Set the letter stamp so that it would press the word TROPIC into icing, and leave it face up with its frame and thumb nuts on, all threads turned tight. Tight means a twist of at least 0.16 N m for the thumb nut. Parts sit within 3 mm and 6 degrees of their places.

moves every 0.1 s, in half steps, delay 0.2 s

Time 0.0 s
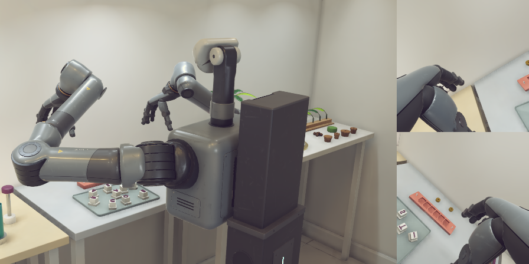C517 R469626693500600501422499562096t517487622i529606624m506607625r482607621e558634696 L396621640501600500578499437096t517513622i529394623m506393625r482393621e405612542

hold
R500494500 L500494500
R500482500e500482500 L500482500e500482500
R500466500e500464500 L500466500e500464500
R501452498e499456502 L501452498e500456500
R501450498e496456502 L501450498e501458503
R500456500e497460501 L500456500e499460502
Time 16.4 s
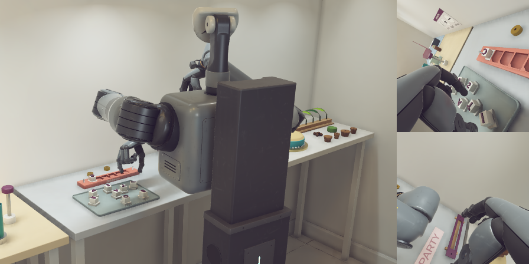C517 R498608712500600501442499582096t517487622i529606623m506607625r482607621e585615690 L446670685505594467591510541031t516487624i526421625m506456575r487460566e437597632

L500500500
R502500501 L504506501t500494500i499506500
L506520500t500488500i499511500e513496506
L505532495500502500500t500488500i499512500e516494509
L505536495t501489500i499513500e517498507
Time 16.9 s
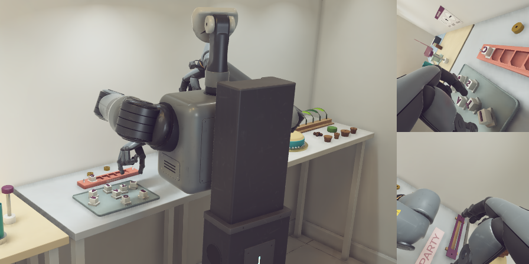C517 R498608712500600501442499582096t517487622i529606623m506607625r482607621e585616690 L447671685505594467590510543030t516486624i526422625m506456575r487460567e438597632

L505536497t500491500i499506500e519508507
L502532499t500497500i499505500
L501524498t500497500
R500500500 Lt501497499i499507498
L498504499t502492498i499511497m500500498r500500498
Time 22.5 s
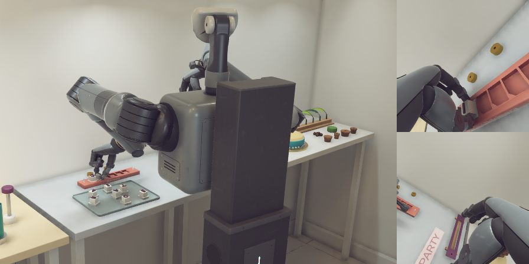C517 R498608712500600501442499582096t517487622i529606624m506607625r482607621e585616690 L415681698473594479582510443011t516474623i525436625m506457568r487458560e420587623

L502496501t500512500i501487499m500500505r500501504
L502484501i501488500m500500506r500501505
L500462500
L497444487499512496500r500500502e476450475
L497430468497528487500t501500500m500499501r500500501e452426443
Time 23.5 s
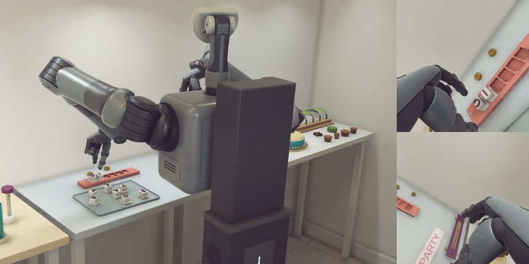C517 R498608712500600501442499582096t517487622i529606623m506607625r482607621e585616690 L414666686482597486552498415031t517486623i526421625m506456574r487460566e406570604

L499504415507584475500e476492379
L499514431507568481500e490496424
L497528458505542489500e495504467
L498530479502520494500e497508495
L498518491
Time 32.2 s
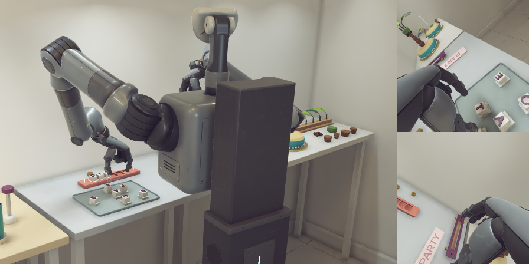C517 R498608712500600501442499582096t517487622i529606623m506607625r482607621e585616690 L436666673499600501419500442031t517487623i526421625m506456575r487460567e409555599

L527502449496594501500e481550507
L523502448498594501500e485552510
L522504450498594501500e493546517
L522510458498582501500
L516526473498556499500
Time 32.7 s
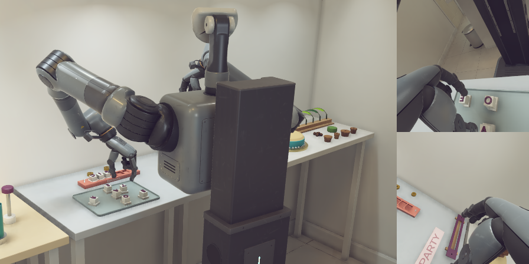C517 R498608712500600501442499582096t517487622i529606624m506607625r482607621e585616690 L443666660500600501403499522031t517487623i526421625m506456575r487460567e406565600

L511530484498532499500
L504520493498514499500
hold
hold
hold
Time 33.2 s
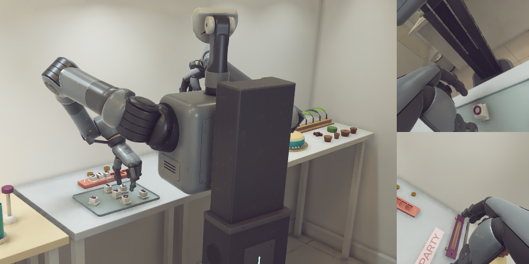C517 R498608712500600501442499582096t517487622i529606623m506607625r482607621e585616690 L446671654500600500418500557031t517487623i526421625m506456575r487460567e408571606

L501512496t500495500i499505500
L500526492500502500500t500489500i499510500
L500536492t500488500i499512500
L502538494t500489500i499512500
L502534494t500491500i499505500
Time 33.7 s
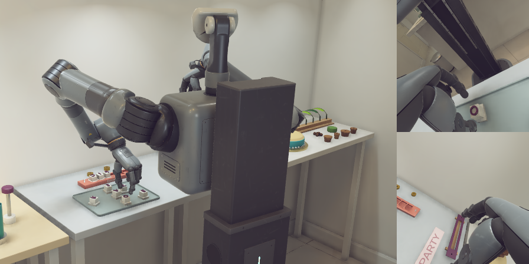C517 R498608712500600501442499582096t517487622i529606624m506607625r482607621e585616690 L446675653500600500418500558021t517480623i526428625m506456575r487460567e407573607

L501528496t500493500i499505500
L500516500t500501500i500503500
Lt501497499i499508498m500500499r500500499
Lt502490497i499515495m500500497r500500497
Lt503482494i499518492
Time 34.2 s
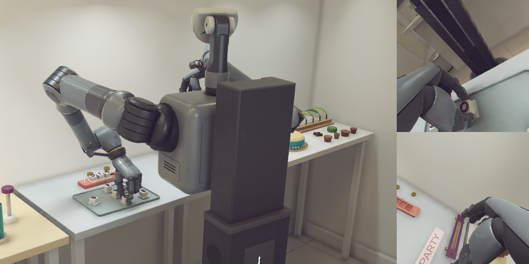C517 R498608712500600501442499582096t517487622i529606623m506607625r482607621e585616690 L447682652500600500418500558010t516472624i525436625m506456575r487460567e407578608

Li499517493m500500497r500500497
Lt503480494i499518493m500500497r500500497
Lm500500497r500500497
Lm500500497r500500497
Lt505482495m500500497r500500497
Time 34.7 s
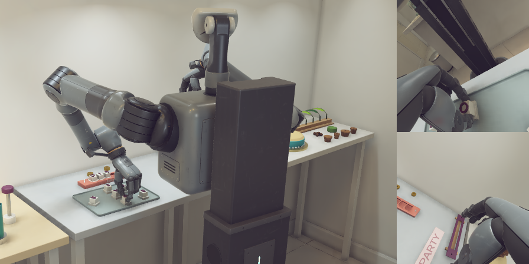C517 R498608712500600501442499582096t517487622i529606623m506607625r482607621e585616690 L447682652500600500418500558007t515471623i525439624m506456570r487460562e407578608

hold
L500496500m500500497r500499498
L500474500
L499450502500498500500
L497430512500480500500m500499498r500499499
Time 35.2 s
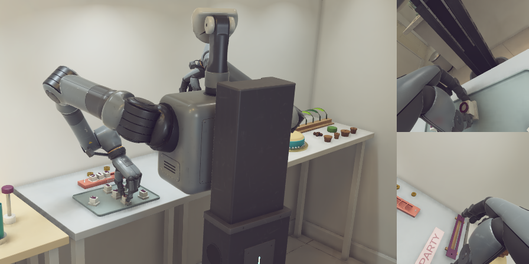C517 R498608712500600501442499582096t517487622i529606623m506607625r482607621e585616690 L447681652500600500418500558007t515471623i525439625m506456566r487459558e407577608

L493426525498458499500
L485452539498436499500e488474470
L480484550496418501500
L478498554496410501500
L477502554498410501500
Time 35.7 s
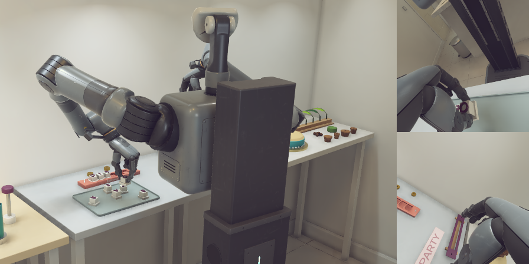C517 R498608712500600501442499582096t517487622i529606623m506607625r482607621e585616690 L444666659500600499403500524008t515471623i525439624m506455563r487458557e405569601

L478502554499410504500
L480500555499408504500
L480498555499410504500
L478500554498410506500
L480500557498410506500t506481495r500499499
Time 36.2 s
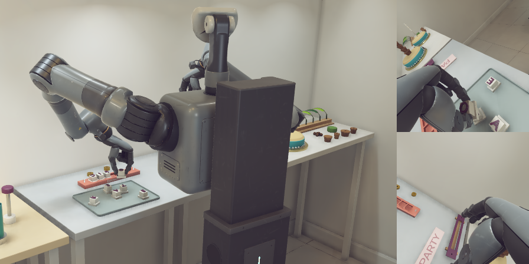C517 R498608712500600501442499582096t517487622i529606623m506607625r482607621e585615690 L439666673500600495414497450008t515471623i525439624m506455563r487458557e403567596

L483500553498414506500
L487502538498436506500
L492502523500460506500
L493500517501472504500
L494500515501476502500
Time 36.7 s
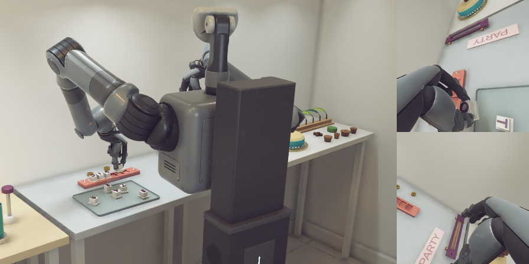C517 R498608712500600501442499582096t517487622i529606623m506607625r482607621e585615690 L434666687500600491476491403008t516471623i525438625m506455563r486457556e412557603

L497498518501476502500
L498500516499474504500e528486518
R502500501 L493500517499470504500
L486504527496446505500e555486541
L481500546498422508500e588484562
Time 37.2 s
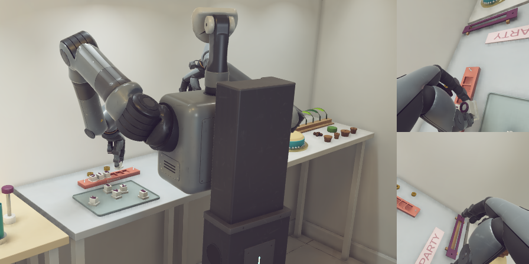C517 R498608712500600501442499582096t517487622i529606623m506607625r482607621e585616690 L433666691500600492497492400008t516471623i525438625m506455563r486457556e419552609

L480500557497412512500e583506565
L482502557496412513500e542542551
L484518549497414512500e502580544
L482534543497424510500e489606540
L487546525498452506500e489596530
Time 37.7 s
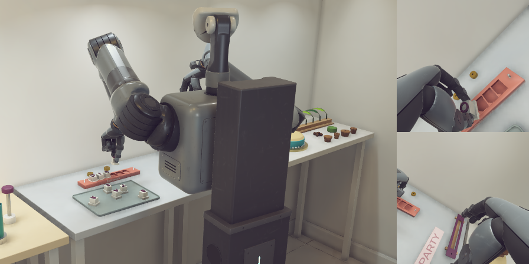C517 R498608712500600501442499582096t517487622i529606623m506607625r482607621e585616690 L428666703499599489561492421008t516471623i525438625m506455563r486457556e435554623

R498500499 L493550509501480504500e495566517
L499530502e500528506
hold
L500500500
R500500500
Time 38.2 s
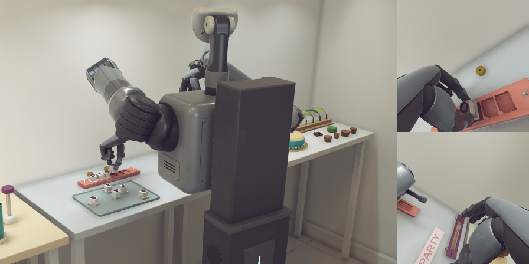C517 R498608712500600501442499582096t517487622i529606624m506607625r482607621e585615690 L425677709498599487586495450008t516471623i525438625m506455563r486457556e433573629

hold
hold
L500502500
L500506500498502499500
L500510500
L500510500
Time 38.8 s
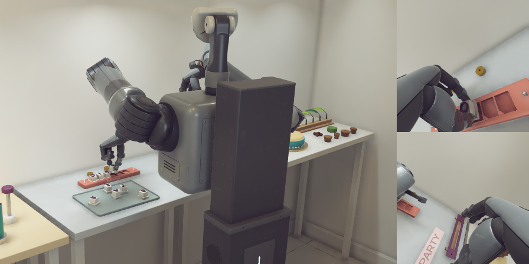C517 R498608712500600501442499582096t517487622i529606623m506607625r482607621e585615690 L425677709498599487586495450008t516471623i525438625m506455563r486457556e433574629

L500510500e494514500
L501506502e490518499
L499502502e490516499
L498500501504500499500
L499504498511500499500
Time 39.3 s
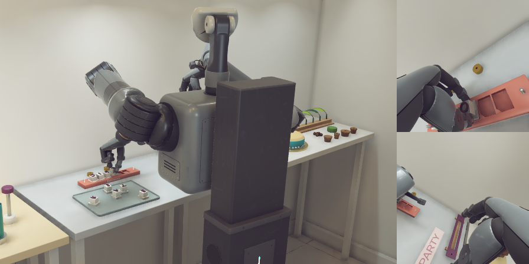C517 R498608712500600501442499582096t517487622i529606624m506607625r482607621e585615690 L425680709498599486586494449008t516471623i525438625m506455563r486457556e432577629

L500506494515500498500e477496485
L499508489519500497500e466506482
L500510492515500498500e471510484
L501510498
hold
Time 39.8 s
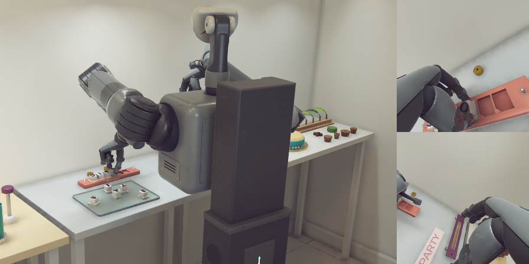C517 R498608712500600501442499582096t517487622i529606623m506607625r482607621e585615690 L425680709499600494586498449008t516471623i525438625m506455563r486457556e427577626

R502500501
hold
hold
L500500500t504484495i498516494
Lt502493498i500507498
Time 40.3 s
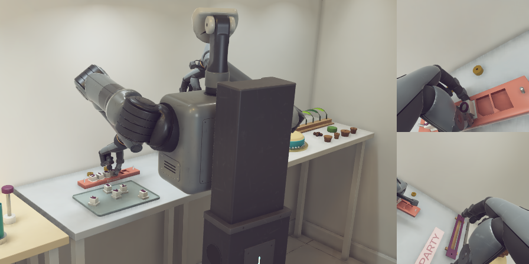C517 R498608712500600501442499582096t517487622i529606624m506607625r482607621e585616690 L425682708500600499586500449008t516471623i525438625m506455563r486457556e425579625

L501500502t500501500i500499500
Lt500501500i500499500
Lt500501500i500498500
L500498500t500502500i500498500
Lt500504500i500495500m500500501
L500492500t501510500i501490500m500501505r500501505
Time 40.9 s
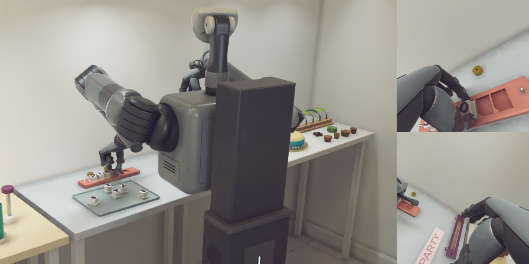C517 R498608712500600501442499582096t517487622i529606623m506607625r482607621e585616690 L425682709500600499586500449011t516473623i525436625m506455563r486457556e425579626

L501474498t501513500i501487500m500500506
L499452496500504500500t501510500m500500506r500501505
L498434485500522500500t500505500m500500506r500501505
L497428468500542500500r500501505e459428445
L494454448500564500500m500501504r500501504e440446425
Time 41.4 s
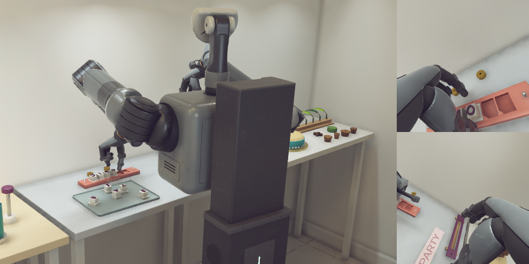C517 R498608712500600501442499582096t517487622i529606623m506607625r482607621e585616690 L426676708500600499585500448029t517485623i526423625m506455569r487458561e424575624

L489484435500582500500e421482405
L489502428500588500500e429494405
L491504429498590499500e448488413
L495504430498592499500e465486426
L495502430498592499500
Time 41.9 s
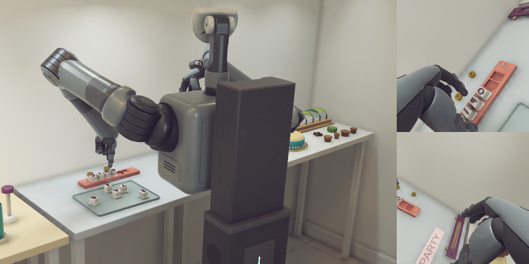C517 R498608712500600501442499582096t517487622i529606624m506607625r482607621e585616690 L424666695499600500539501408031t517487623i526421625m506456575r487459566e408564603

L493502429498592499500
L491502429499590498500
L492502431499590498500e497494487
L492502431498592499500e488514484
L491506429498590501500e480532482
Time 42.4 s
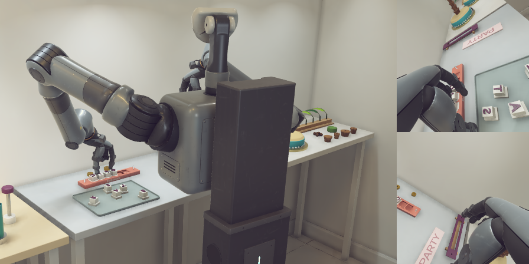C517 R498608712500600501442499582096t517487622i529606623m506607625r482607621e585616690 L422666674500600501449501414031t517487623i526421625m506456575r487459566e403559589

L489506428498590501500e479540479
L489504428496590501500e481546486
L488506432496584501500e484546491
L491522452498562499500e488542499
L494534471498536499500e492540508
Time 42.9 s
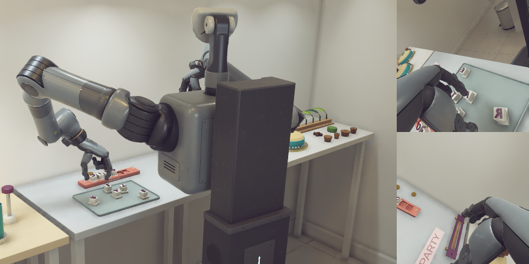C517 R498608712500600501442499582096t517487622i529606623m506607625r482607621e585616690 L421666656500600501402500480031t517487623i526421625m506456575r487459566e398567584

L497526487498518499500e495528509
Le499510504
hold
hold
L501512496t500497500i500503500
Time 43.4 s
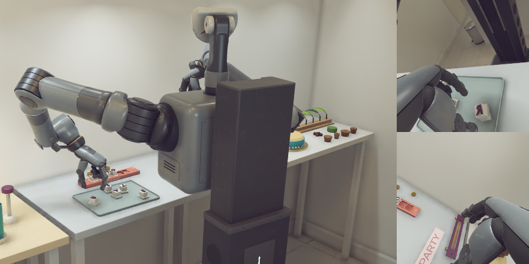C517 R498608712500600501442499582096t517487622i529606623m506607625r482607621e585616690 L419671650500600501400500505031t517487623i526421625m506456575r487459566e396574583

L502526492t500491500i499508500
L505536491499502502500t500488500i499512500
L504538493t500489500i499512500
L501536496t500490500i499511500
L501528498t500492500i499506500
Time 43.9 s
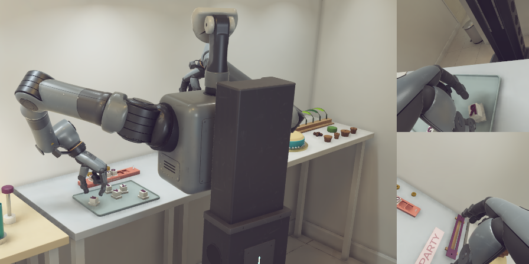C517 R498608712500600501442499582096t517487622i529606623m506607625r482607621e585616690 L420677649500600500400500506017t517478624i526431625m506456575r487459566e396577584

L500516500t500497500
Lt501498499i500506498
Lt502491497i499513495m500500497r500500498
Lt502484495i498519493r500500497
Lt503482494i499518493m500500497
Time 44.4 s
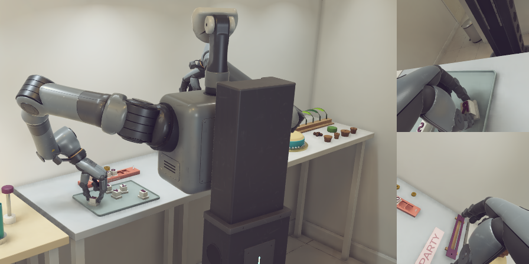C517 R498608712500600501442499582096t517487622i529606624m506607625r482607621e585616690 L420682648500600500400500506009t516473624i525438625m506456575r487459566e396580586

Lt503481494i498518493m500500497r500500497
Lm500500497r500500497
Lm500500497
Lt505482495i498519493m500500497r500500497
hold
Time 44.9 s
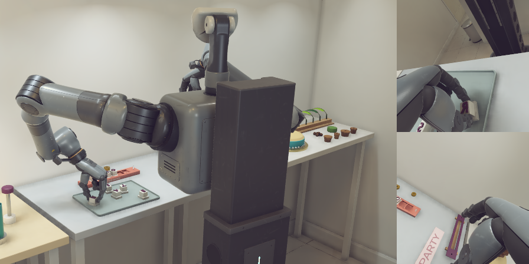C517 R498608712500600501442499582096t517487622i529606623m506607625r482607621e585616690 L420682648500600500400500506007t514471623i525439625m506456570r487459561e396580586

L500496500m500500497r500499497
L500472500
L501446502502498501500t505483495i498518493m500500497r500499498
L504428516508482502500
L508424531514460502500t505484495i499517493m500499498r500499499
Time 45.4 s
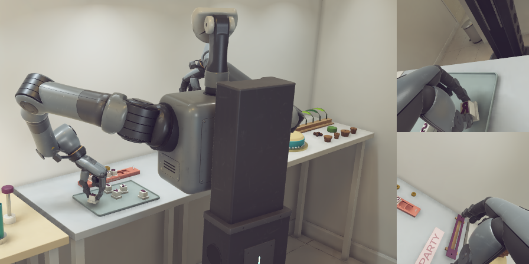C517 R498608712500600501442499582096t517487622i529606623m506607625r482607621e585616690 L420678648500600501400499506007t515471623i525439625m506456566r487458558e396579585

L510446553525434501500
L512474568532416499500
L512490574533408495500t505482495
L513492579530406490500t505481495i498518493
L513494579525406484500
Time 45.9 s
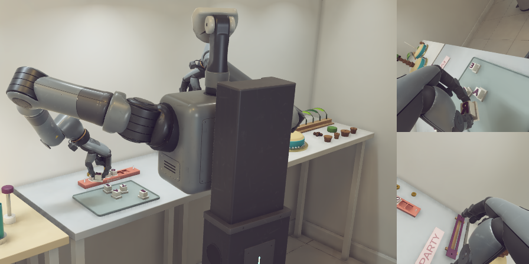C517 R498608712500600501442499582096t517487622i529606623m506607625r482607621e585616690 L423665662493598518412502453008t515472623i525440625m506455563r486457557e395572572

L514496581522406481500
L514500583515408477500e502526559
L514502583507408475500e511518584
L513504585497406474500t505483495i499517493
L513506587488406476500
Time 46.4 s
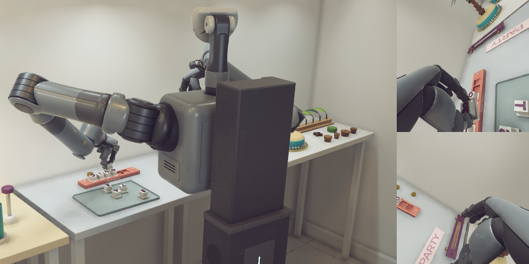C517 R498608712500600501442499582096t517487622i529606623m506607625r482607621e585615690 L426663684489596526481523405008t516472623i525439625m506455563r486457557e394576576

L513508587481404480500
L513512585473406484500e589500642
L514522575472416490500e600516630
L514530566473426494500
L512542547478444496500
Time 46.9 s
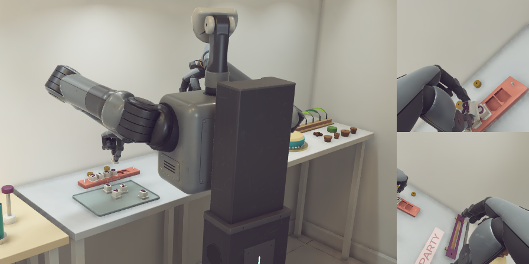C517 R498608712500600501442499582096t517487622i529606624m506607625r482607621e585616690 L428666706494600501564505424008t516472623i525439625m506455563r486457557e408577609

L509554521488470499500
L503548505496490501500
L500524500
hold
hold
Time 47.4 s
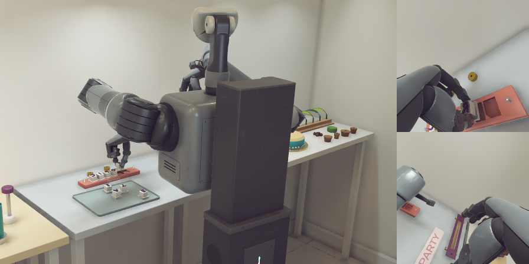C517 R498608712500600501442499582096t517487622i529606624m506607625r482607621e585615690 L430677714499599486586494450008t516472623i525439625m506455563r486457557e427589627

L502500501
L502502501
L502506501499500502500
L503510503499500504500
L503510503
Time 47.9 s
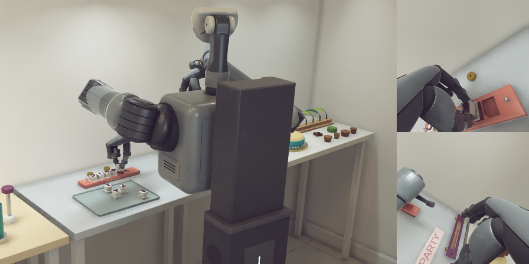C517 R498608712500600501442499582096t517487622i529606623m506607625r482607621e585615690 L431677714498599487586495450008t516472623i525439625m506455563r486457557e427589628

L502510501
L499506502
L499504504
L499502502506500500500
L501504496511500499500e487492494
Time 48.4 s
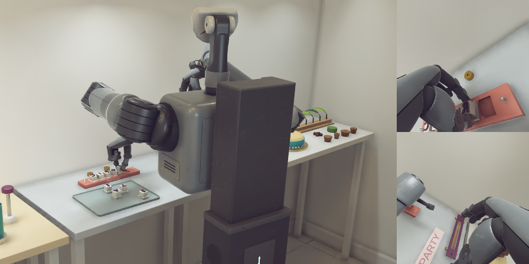C517 R498608712500600501442499582096t517487622i529606623m506607625r482607621e585615690 L431679715497599486586496450008t516472623i525439625m506455563r486457557e429592629

L500506494515500498500
L498506491519500497500
L500508492515500498500
L499508496
L500508500t505482495i499518493
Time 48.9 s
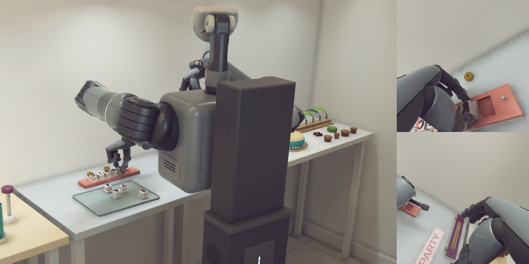C517 R498608712500600501442499582096t517487622i529606623m506607625r482607621e585615690 L431681714498600499586501449008t516472623i525439625m506455563r486457557e425590626

hold
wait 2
L500502500t503488497i499512496
L502500501t501497499i500503499
Lt500501500i500499500
Lt500501500i500499500
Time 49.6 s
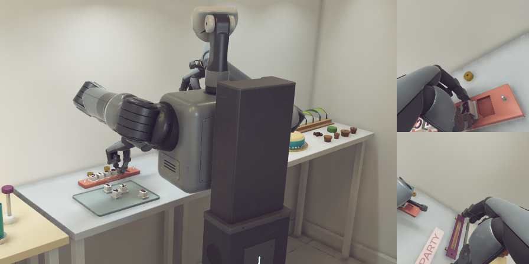C517 R498608712500600501442499582096t517487622i529606623m506607625r482607621e585615690 L431682714498600500586502449008t516472623i525439625m506455563r486457557e424591626

L500500500t500502500i500499500
Lt500502500i500498500
L500498500t501507500i501491500m500501503r500501502
L500492500t501511500i501486499m500501507r500501505
L500468500t501512500i501486499m500502507r500501505
L501446498500504500500t500507500i501492500m500500507r500501506e485460487
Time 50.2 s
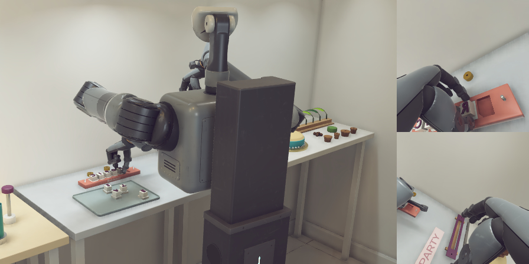C517 R498608712500600501442499582096t517487622i529606623m506607625r482607621e585615690 L431681714498600500586502449017t516478623i525432625m506456565r487458558e424591626

L503432490500528500500m500500505r500501505e468440472
L504436478500556500500r500501504e448436450
L507458469498578499500e441448438
L506486462498590499500m500500501r500500501e444466434
R498500499 L507500460498598499500r500500501
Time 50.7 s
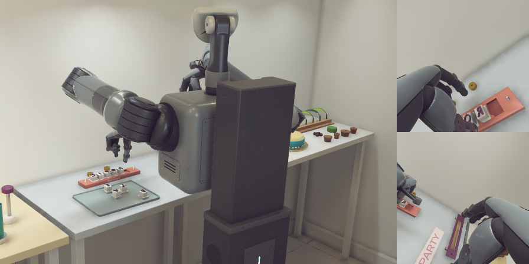C517 R498608712500600500442499582096t517487622i529606624m506607625r482607621e585616690 L432668712498600500574502432031t517487623i526421625m506457574r487460565e417579620

R500500500 L511502462498598499500
L512502464496596499500e491460473
R502500501 L516504465496594499500e534424512
L513502470501582498500e580400548
L506496479502568499500e587422554
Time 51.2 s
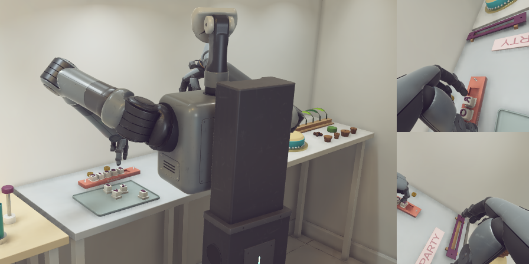C517 R498608712500600501442499582096t517487622i529606624m506607625r482607621e585616690 L435667701499600499487499401031t517487623i526421625m506457575r487460567e407571605

L501494482500560500500e546472530
L504500472498570501500e503514511
L505504462498586501500e488532507
L504504457496594499500e481548507
R500500500 L509504459496598499500e477564508
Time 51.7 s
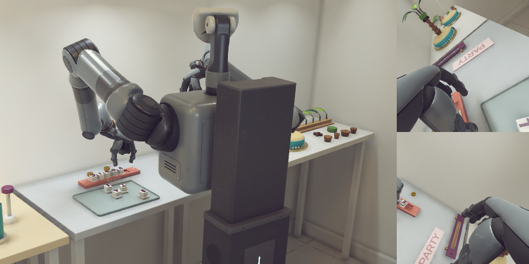C517 R498608712500600501442499582096t517487622i529606623m506607625r482607621e585616690 L437666694499600502427500432031t517487623i526421625m506457575r487460567e419558613

L509504461498598501500e481566509
R502500501 L508504463498598501500e488572513
L508502463498598501500e497570518
L506504462498596501500e512548522
L506514471498580499500e522534527
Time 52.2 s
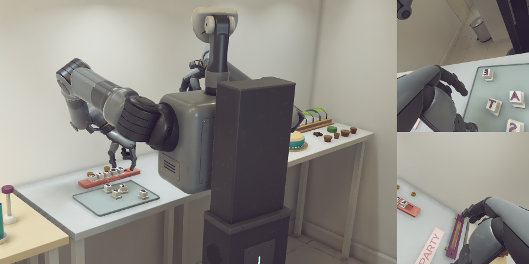C517 R498608712500600501442499582096t517487622i529606623m506607625r482607621e585616690 L440666683500600501401499517031t517487623i526421625m506457575r487460567e415573615

L505530481498554499500e522528525
L505530489498528499500
L501516496500510500500
hold
hold
